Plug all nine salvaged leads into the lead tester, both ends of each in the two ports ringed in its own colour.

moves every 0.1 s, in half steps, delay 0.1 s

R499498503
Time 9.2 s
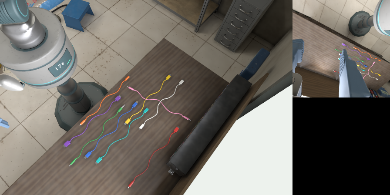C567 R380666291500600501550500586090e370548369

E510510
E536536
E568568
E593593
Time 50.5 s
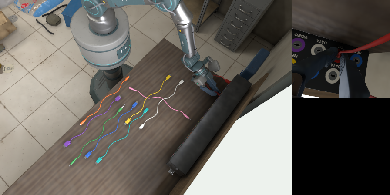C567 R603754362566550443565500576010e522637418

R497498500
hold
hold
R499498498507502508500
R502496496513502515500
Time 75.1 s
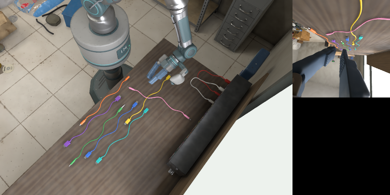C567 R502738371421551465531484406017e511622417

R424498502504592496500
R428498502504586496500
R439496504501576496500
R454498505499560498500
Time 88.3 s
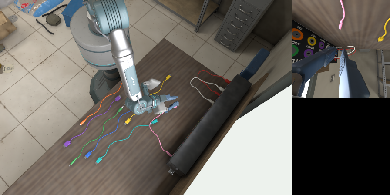C567 R541739347577554532470486594016e470626379

R500498504
R502508502
R504524500502500496500
R506544499503502492500
R508562497503502490500
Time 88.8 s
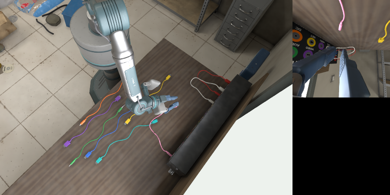C567 R542743347578553533470486594016e472632376

R508566499503502490500
R506560498503502492500
R502546500
R500534502
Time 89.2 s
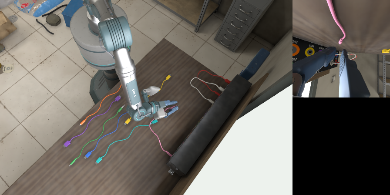C567 R543757346582547533470485594016e473645370

R498518502
R498506504
hold
R498502504500500500500
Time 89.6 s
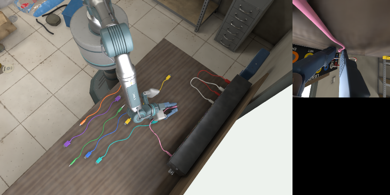C567 R543760346582547533470486594016e474647369

R498502504500500500490
hold
hold
hold
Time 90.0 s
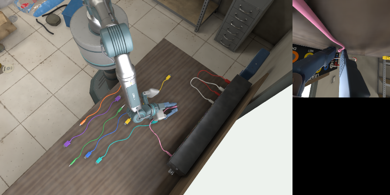C567 R543760346582546533470486594007e473647369

hold
hold
hold
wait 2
R498482502500502502500
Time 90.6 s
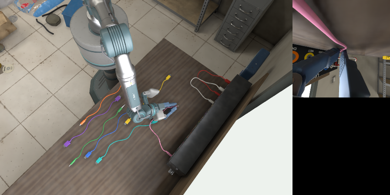C567 R543760346582546533470486594007e473647369

R496462496500504502500
R493444480498514500500
R487442463498526500500
R481444444500538498500
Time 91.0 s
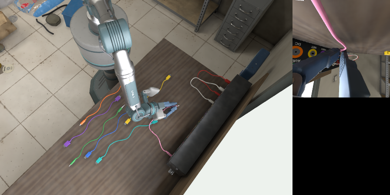C567 R542752343584547526478486596007e470638372

R475450427500546498500
R472452419498550498500
R472452420498552498500
R471452419497554499500
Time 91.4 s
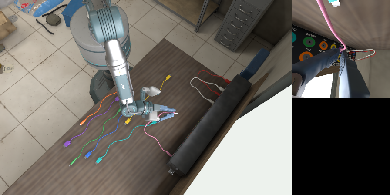C567 R537742327589546496511487599007e465628376

R469452417497554499500
R474456419498552501500
R482464423498546501500
R501482435497532500500
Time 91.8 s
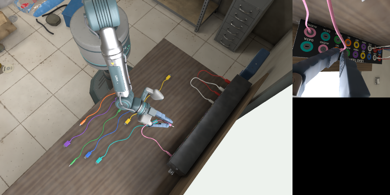C567 R531733309581546463547488587007e464621381

R520500445499520499500
R532514458
R536518468
R531512477
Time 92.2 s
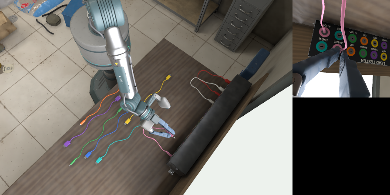C567 R534733298576545453558488581007e468625379

R523504483
R512496492
hold
hold
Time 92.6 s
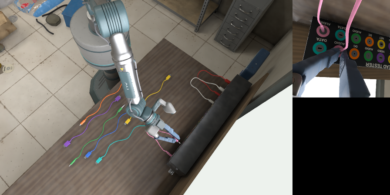C567 R540736294576545453558488581007e471629377

R499498504499502502500
hold
hold
hold
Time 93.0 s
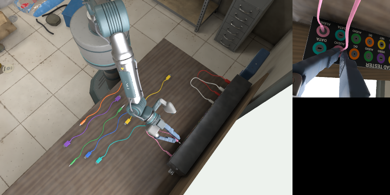C567 R540736294575546452559489580007e471629378

R501494499
R504494496503500500500
R507494495
R508496497
